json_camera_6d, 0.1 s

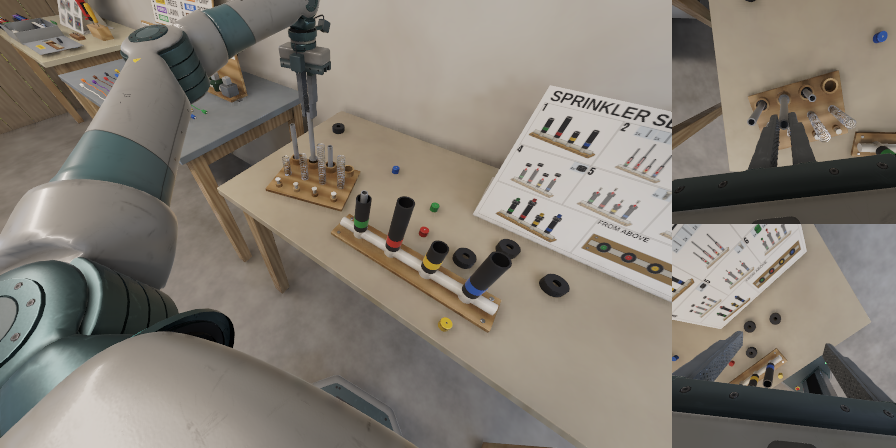R 566 -88 268, 0 64 77, 9 77 -64, 128. L -80 -337 749, 0 64 77, 88 36 -31, 16. Base. Camera 569, 0 -64 -77
{"right": {"position": [0.566, -0.088, 0.268], "rotation": [0.996, -0.073, 0.056, 0.092, 0.766, -0.636], "gripper": 0.128}, "left": {"position": [-0.080, -0.337, 0.749], "rotation": [0.472, -0.679, 0.563, 0.882, 0.360, -0.305], "gripper": 0.016}, "base": [0.000, 0.000, 0.000]}

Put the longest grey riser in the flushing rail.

{"right": {"position": [0.566, -0.088, 0.268], "rotation": [0.996, -0.073, 0.056, 0.092, 0.767, -0.635], "gripper": 0.128}, "left": {"position": [-0.064, -0.363, 0.698], "rotation": [0.472, -0.679, 0.563, 0.882, 0.362, -0.303], "gripper": 0.000}, "base": [0.000, 0.000, 0.000]}
